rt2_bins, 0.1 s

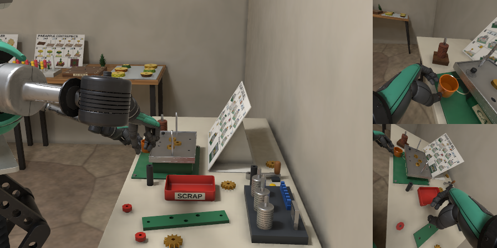R 424 -120 214, 0 1 -100, 96 29 0, 22, tips 15 28 125, 23 65 125, 6 65 125, -10 40 66, -21 39 59. L 608 320 35, 59 -39 -70, -56 -83 0, 27, tips 15 -25 125, 24 -68 125, 7 -68 125, -10 -40 66, -21 -39 60. Base. Camera -63 -1184 692, 49 81 -33, 86 -52 0

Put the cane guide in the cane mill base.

0 128 128 128 128 128 128 196 128 128 128 128 128 128 128 128 128 128 128 128 128 128 128 132 126 128 128 128 128 183 128 128 128 128 128 128 128 128 128 128 128 128 128 128 128 128 128 128
